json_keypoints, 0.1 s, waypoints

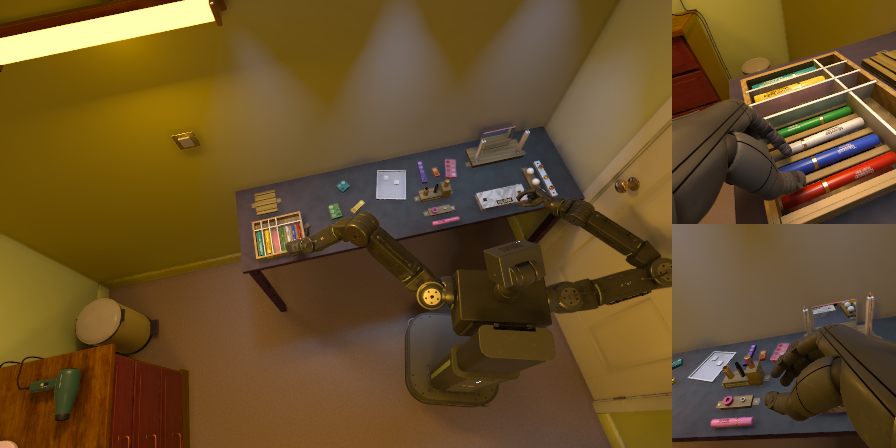R 450 -139 267, 0 82 -58, 100 0 0, 14, tips 13 26 104, 20 52 105, 5 52 106, -9 33 56, -18 33 50. L 349 753 32, 48 11 -87, 31 -95 6, 12, tips 13 -22 105, 13 -56 106, 6 -37 57, -8 -34 51, -18 -34 46. Base. Camera -332 388 1586, 45 11 -89, 7 -99 -8
{"right": {"points": [449.9, -237.0, 336.2, 433.5, -139.0, 266.9, 467.0, -139.1, 266.9], "thumb": [12.9, 26.2, 104.4], "index": [19.9, 52.2, 105.2], "middle": [5.3, 52.4, 105.8], "ring": [-8.5, 33.4, 55.5], "little": [-18.3, 33.3, 49.8]}, "left": {"points": [291.6, 739.9, 136.7, 354.4, 737.6, 33.2, 344.4, 767.8, 31.4], "thumb": [13.4, -22.0, 104.7], "index": [12.9, -55.6, 106.0], "middle": [5.6, -37.2, 57.0], "ring": [-8.2, -34.5, 51.3], "little": [-18.5, -33.7, 45.9]}, "base": [0.0, 0.0, 0.000]}

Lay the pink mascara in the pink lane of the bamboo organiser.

{"right": {"points": [449.7, -238.0, 336.1, 433.1, -139.9, 266.8, 467.0, -140.0, 266.9], "thumb": [12.9, 26.3, 104.4], "index": [19.8, 52.5, 105.3], "ring": [-8.6, 34.3, 54.5], "little": [-18.1, 33.3, 49.9]}, "left": {"points": [292.0, 739.3, 137.1, 355.0, 736.4, 33.7, 344.6, 767.7, 31.8], "thumb": [12.5, -22.1, 104.7], "index": [12.5, -57.4, 106.1], "middle": [5.6, -38.3, 59.2], "ring": [-8.2, -33.5, 54.6], "little": [-17.5, -32.7, 48.9]}, "base": [-0.4, -0.1, 0.001]}
